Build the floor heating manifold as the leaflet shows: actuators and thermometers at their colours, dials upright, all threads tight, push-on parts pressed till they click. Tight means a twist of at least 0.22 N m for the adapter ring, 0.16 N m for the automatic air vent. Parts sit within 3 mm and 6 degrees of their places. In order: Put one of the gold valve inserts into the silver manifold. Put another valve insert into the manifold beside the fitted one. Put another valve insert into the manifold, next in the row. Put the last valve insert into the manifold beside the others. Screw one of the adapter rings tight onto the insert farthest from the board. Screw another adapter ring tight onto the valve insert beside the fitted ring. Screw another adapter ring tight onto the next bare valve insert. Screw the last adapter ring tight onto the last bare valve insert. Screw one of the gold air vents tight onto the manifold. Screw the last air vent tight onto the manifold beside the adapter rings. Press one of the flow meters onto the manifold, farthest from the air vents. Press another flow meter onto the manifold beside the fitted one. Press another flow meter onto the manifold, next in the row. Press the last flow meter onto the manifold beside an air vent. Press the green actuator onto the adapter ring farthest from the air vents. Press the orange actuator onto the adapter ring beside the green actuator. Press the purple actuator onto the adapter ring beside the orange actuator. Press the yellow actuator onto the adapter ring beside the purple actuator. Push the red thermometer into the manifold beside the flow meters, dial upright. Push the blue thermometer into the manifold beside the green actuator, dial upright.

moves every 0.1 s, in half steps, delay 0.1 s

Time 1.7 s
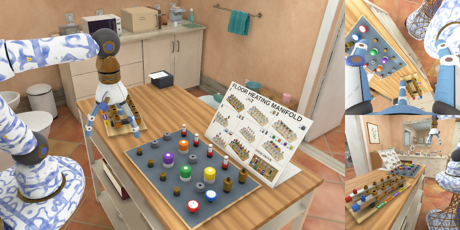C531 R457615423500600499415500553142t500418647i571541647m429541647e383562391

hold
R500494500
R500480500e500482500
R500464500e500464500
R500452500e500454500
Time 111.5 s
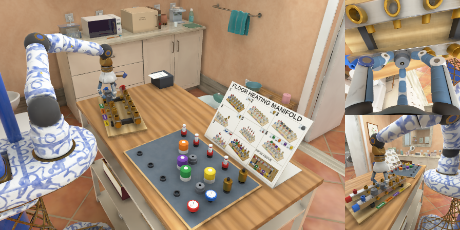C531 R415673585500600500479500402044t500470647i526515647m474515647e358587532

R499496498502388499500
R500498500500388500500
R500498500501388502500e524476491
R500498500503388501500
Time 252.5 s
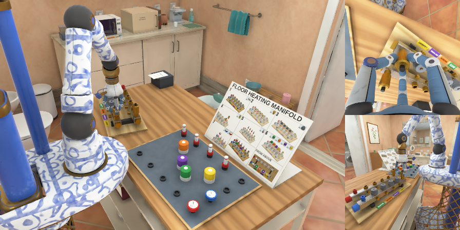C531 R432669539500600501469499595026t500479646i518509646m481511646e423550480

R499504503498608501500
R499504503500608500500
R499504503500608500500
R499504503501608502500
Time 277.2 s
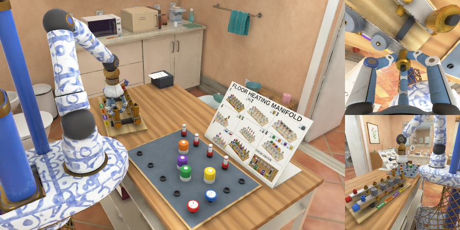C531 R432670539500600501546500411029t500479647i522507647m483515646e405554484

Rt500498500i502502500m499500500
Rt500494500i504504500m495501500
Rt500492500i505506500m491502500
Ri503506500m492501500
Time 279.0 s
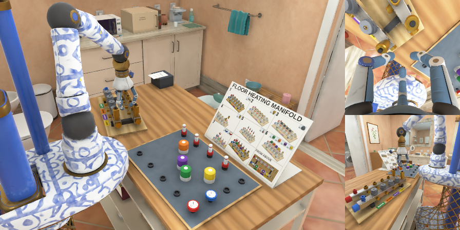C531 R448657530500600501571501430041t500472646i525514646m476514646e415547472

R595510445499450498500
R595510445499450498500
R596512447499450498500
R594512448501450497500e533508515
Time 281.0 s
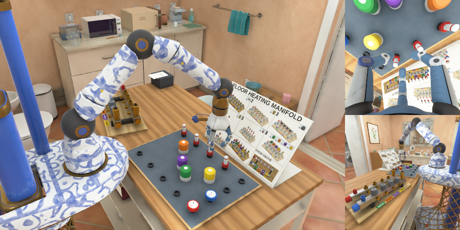C531 R547670471499600500549500587042t500471647i525514647m475515646e476568470

R535530480499492498500
R516520492
hold
hold
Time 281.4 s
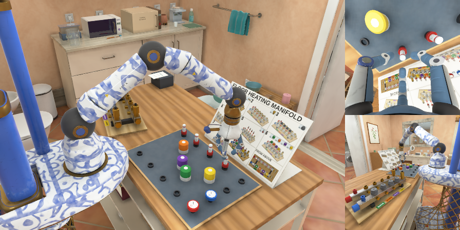C531 R556675465499600500540501592042t500471647i525514647m475515646e484575467

hold
R501506502501500497500
R503516501
R503532501
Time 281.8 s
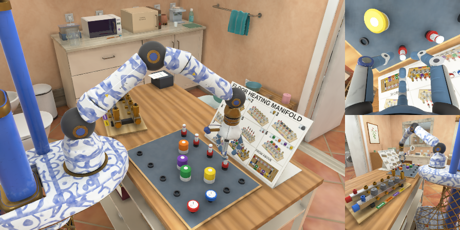C531 R556676466500600500540500592042t500471647i525514647m475515646e483575467

R501546502
R500550500
R499544498
R500536500
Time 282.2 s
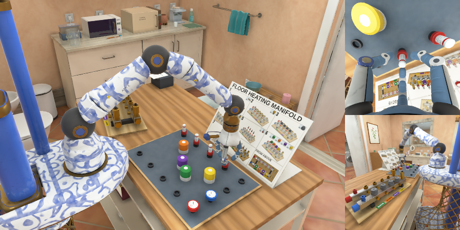C531 R556684466500600500540500592042t500471647i525514647m475515646e486579468

R500526500
R500514500
hold
hold
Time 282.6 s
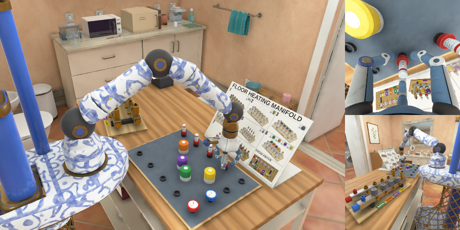C531 R556690466500600500540500592042t500471647i525514647m475515646e488582468

Rt500503500i497499500m502499500
Rt500505500i495498500m504498500
hold
Rt500505500i496498500m504498500
Rt500505500i496497500m504498500
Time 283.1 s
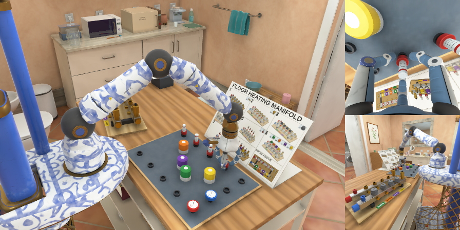C531 R556690466500600500540500592035t500475647i522513647m478513646e488582468

Rt500505500i496497500m504498500
Rt500505500i496497500m504497500
Rt500505500i495498500m504497500
Rt500502499i496498499m503498499
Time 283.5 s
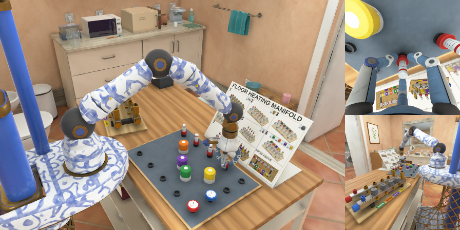C531 R556690466500600500540500592026t500480647i518510647m481511647e488582468

Rt500507497i490495495m509495496
Rt500511494i485491491m515491492
Rt500513494i484490490m516491491
Ri485491491
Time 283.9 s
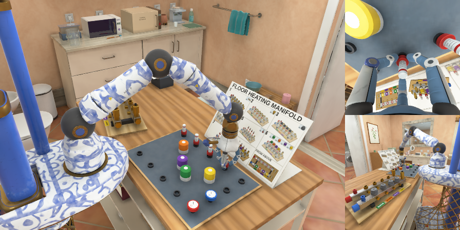C531 R556690466500600500540500592023t500481646i516509647m482510647e488582468

hold
hold
R500484500
R498466501
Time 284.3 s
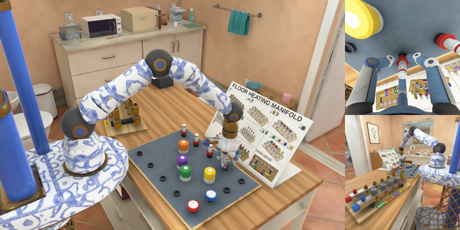C531 R556690466500600500540500592022t500482646i516509646m482510646e488582468

R493450505500496500500
R485442510500490500500
R467442521500484500500
R449446534498480501500
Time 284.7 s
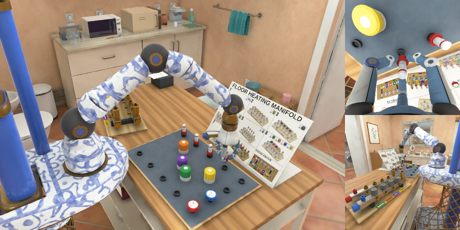C531 R555681467501600500537499593022t500482646i516509646m482510646e484576467

R432458547498478501500
R420470554500478500500e439452519
R415482557501478502500
R414488562499476503500
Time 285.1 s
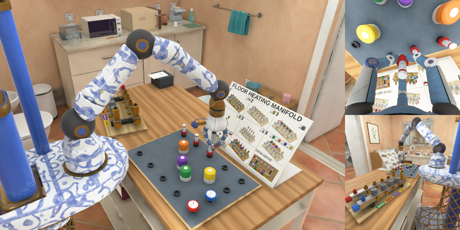C531 R541672476501600500522499598022t500482646i516509646m482510646e472565470

R416490566498476501500
R416490568498476501500
R420492571499476503500
R423492574501476502500
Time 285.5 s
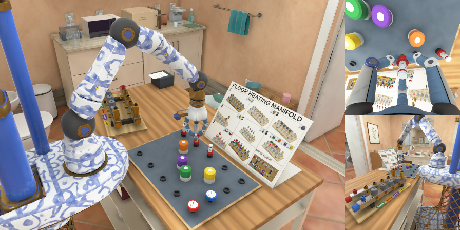C531 R524669490501600500505500600022t500482646i516509646m482510646e460558473

R425490575501476502500
R425490575501476502500
R426492577501478502500
R429492580500478500500
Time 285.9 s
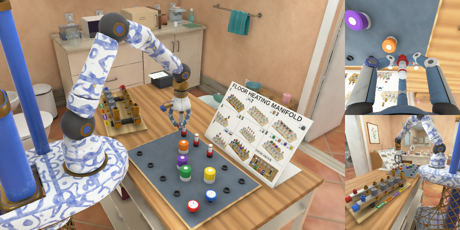C531 R510668504501600500489500599022t500482646i516509646m482510646e451555475

R429490580500476500500e469500525
R430490582501476502500e470502528
R432492581501476502500
R434492580500476500500t500512494m516493491
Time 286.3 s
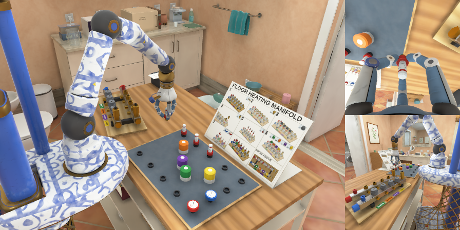C531 R493666524501600500470500595022t500482646i516509646m482510646e445554480

R435490582500476500500
R435490584501478502500
R435492584501476502500
R435490584500476500500
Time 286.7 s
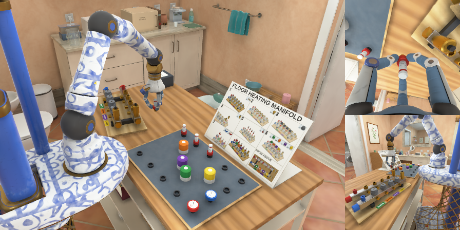C531 R481664540501600500456501590022t500482646i517509646m483511646e440556486

R435490584502476499500
R437492583503476501500
R437492583503478501500
R437494583501478502500
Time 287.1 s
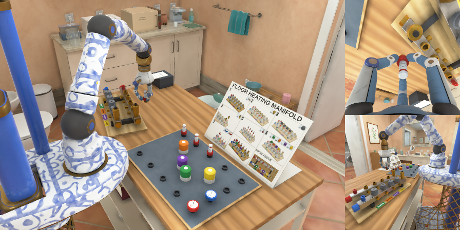C531 R466662560501600500439501579022t500482646i517509646m483511646e437561494

R442498579500480500500
R448504573502486499500
R460514553503492501500m515491493
R474522533e486528526
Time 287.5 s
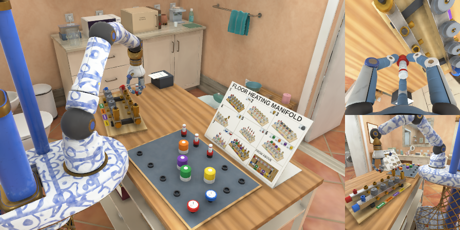C531 R454662578501600499429501570022t500482646i517509646m483511646e434570504

R489516515
R498506505
hold
hold
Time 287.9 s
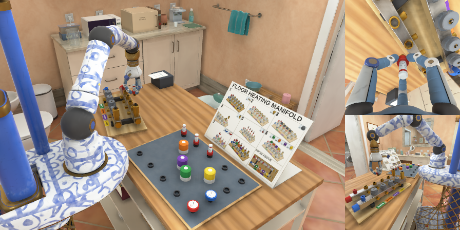C531 R450665582500600500428500569022t500482646i516509646m483511646e433574508

hold
B500505500
B500514500
B500524500
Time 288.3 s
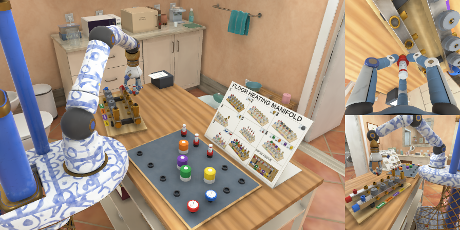C531 R450665583500600500428500569022t500482646i516509646m483511646e432574509

B500532500
B500538500
B500540500
B500540500
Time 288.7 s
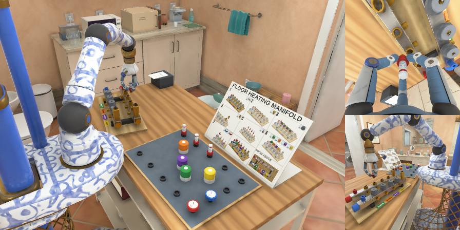C531 R443665594500600500428500569022t500482646i516509646m483511646e425574519

B500536500
B500530500
B500521500
B500511500
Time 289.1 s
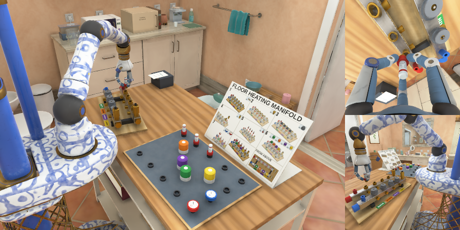C531 R435665607500600500428500569022t500482646i516509646m483511646e417574532

hold
hold
hold
hold
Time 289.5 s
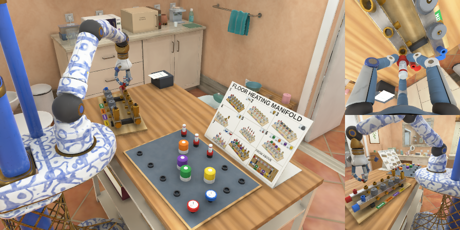C531 R433665608500600500428500569022t500482646i516509646m483511646e416574534

hold
R501520497501500502500
R500538496501500504500
R499540498
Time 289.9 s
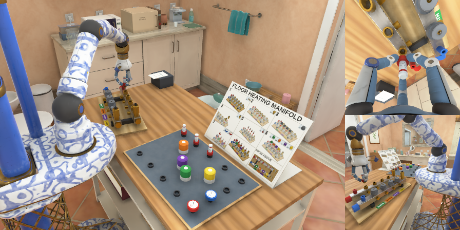C531 R433667608500600500428500569022t500482646i516509646m483511646e416574535

R499530498
R499516498
hold
hold
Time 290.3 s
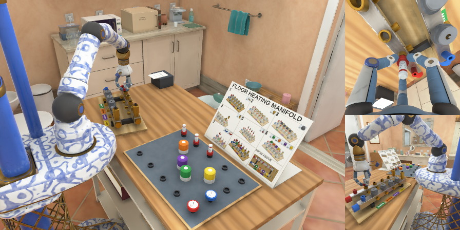C531 R433674608499600500428499569022t500482646i516509646m483511646e417576536

R500506500t500513494i481490490m518489490
R500512500t500516492i479489487m521488487
R500516500i478488487m522487487
R500518500
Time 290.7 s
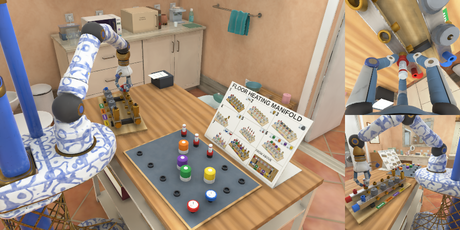C531 R433675608499600501428498569022t500482646i516509646m483510646e417576536

R500522500m522488487
R500528500
R500528500t500516492m521487488
R500528500
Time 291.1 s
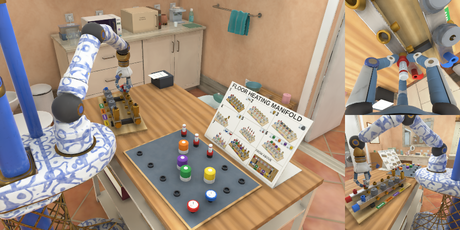C531 R433676608499600501428498569021t500483645i516509646m483510645e417577537

R500528500
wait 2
R500518500
R500508500
R500500500
R500494500
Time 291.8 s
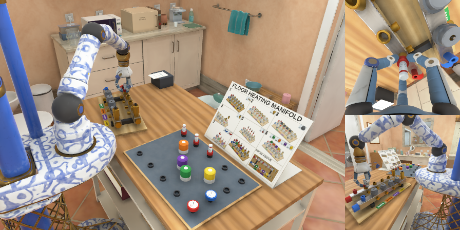C531 R433676608499600501428498569021t500483645i516509646m483510645e417577536

R502492499
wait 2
Rt500512494i483490490m516490491
Rt500504498i494497497m506497497
Rt500499500i501500500m499500500
Rt500499500i501501500m499501500
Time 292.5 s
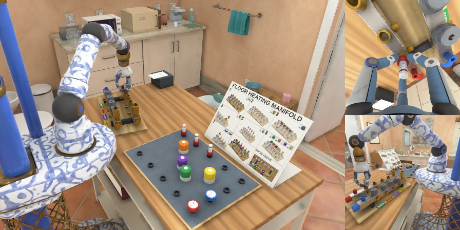C531 R433675608499600501427498569022t500482646i517510646m483511646e417577536

Rt500498500i501501500m499501500
Rt500498500i501501500m498501500
Rt500494500i504503499m495502500
Rt500492500i506504499m494503500
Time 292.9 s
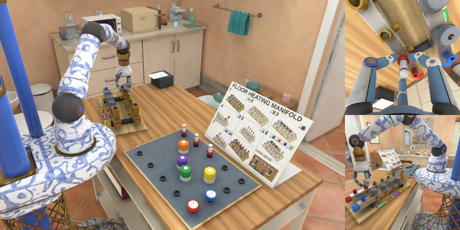C531 R433675608499600501428498569028t500480646i519511647m481512646e417576536

Rt500493501i505503500m496502500
hold
Rm499500500
hold
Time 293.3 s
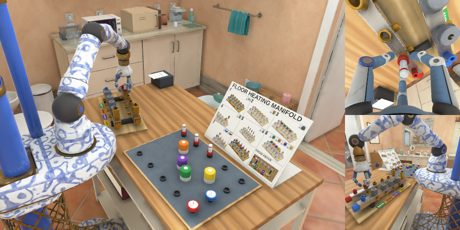C531 R433675608499600501428498569041t500471647i525515647m476514646e417576536

hold
R500474500
R499446498
R504434494
R512442487500504500500
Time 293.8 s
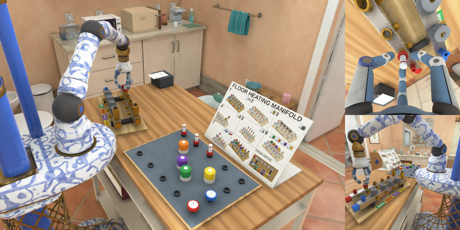C531 R433667608499600501428498569041t500471647i525515647m475514646e417574534

R534462466498510501500
R556480443498518501500
R572494430500522500500
R577502426499524498500
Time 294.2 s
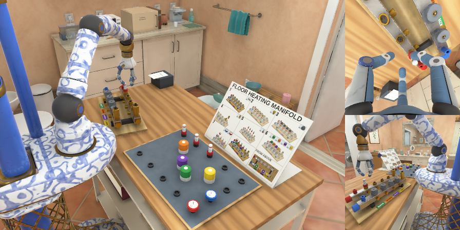C531 R442660599498600501434498576041t500471647i525515647m475514646e419567528

R576506424497524499500e515476467
R576508424498524501500e517480470
R578510424498524501500
R578512424497524499500
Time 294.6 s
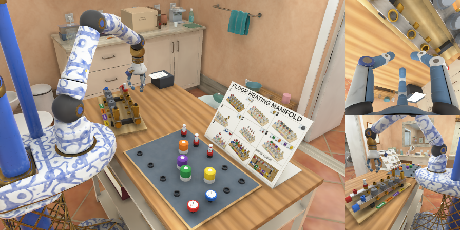C531 R458662583499600501449498586041t500471647i525515647m475514646e423561520

R576510424497524499500
R576510424499524498500
R576510424499524498500
R578510424498524501500
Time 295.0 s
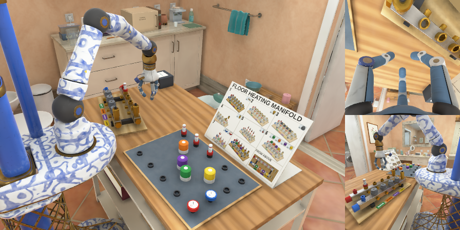C531 R474664566499600501465499594041t500471647i525515647m475514646e428559514

R578510424498522501500
R578512424499522498500
R576510424499524498500
R576510424499524498500
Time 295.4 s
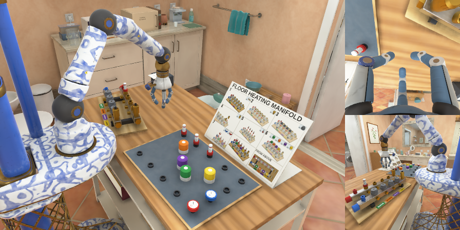C531 R490666549499600501481499598041t500471647i525515647m475514646e435559509

R578512424499524498500e533512490
R576514424500524500500
R570516431500522500500
R564520438499520498500
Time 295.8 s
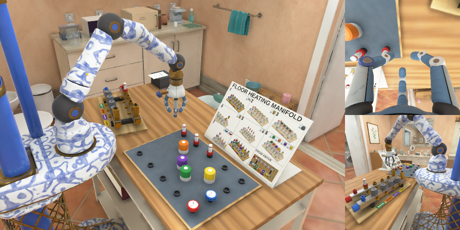C531 R506669533499600501499499600041t500471647i525515647m475514646e443561506

R549526454
R530530472
R514520486
hold
